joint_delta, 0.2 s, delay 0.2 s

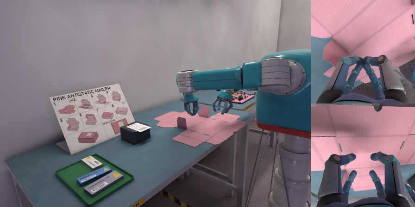R joints 61 28 -58 114 58 -100 40, 396 -50 898, 20 11 -97, 66 72 21, 49, tips 0 -32 123, 31 0 123, 0 31 123, -32 0 123. L joints 81 27 -74 69 -86 85 -23, 506 73 888, -14 -8 -99, 19 -98 5, 6, tips 0 11 121, 7 0 120, 0 -8 120, -7 0 120. Torso joints 436. Base. Camera -168 1027 1282, 69 -67 -27, -71 -71 -5

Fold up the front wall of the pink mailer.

R617352267540398484795500t500500500i500500500m500500500r500500500 L492421474375534545719507t500503502i505500504m500496503r494500503 B500500500
